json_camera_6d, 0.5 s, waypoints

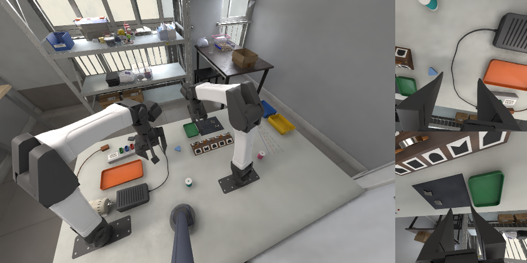R 16 -53 781, 7 30 95, -95 31 -2, 39. L -188 108 596, 4 60 80, -94 28 -17, 75. Camera 641, 0 -65 -76
{"right": {"position": [0.016, -0.053, 0.781], "rotation": [0.301, 0.902, -0.309, -0.951, 0.309, -0.023], "gripper": 0.039}, "left": {"position": [-0.188, 0.108, 0.596], "rotation": [0.327, 0.748, -0.578, -0.944, 0.282, -0.169], "gripper": 0.075}}

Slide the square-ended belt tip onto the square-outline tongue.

{"right": {"position": [0.088, -0.079, 0.855], "rotation": [0.127, 0.726, -0.676, -0.991, 0.123, -0.054], "gripper": 0.039}, "left": {"position": [-0.188, 0.108, 0.596], "rotation": [0.327, 0.747, -0.579, -0.944, 0.281, -0.170], "gripper": 0.075}}
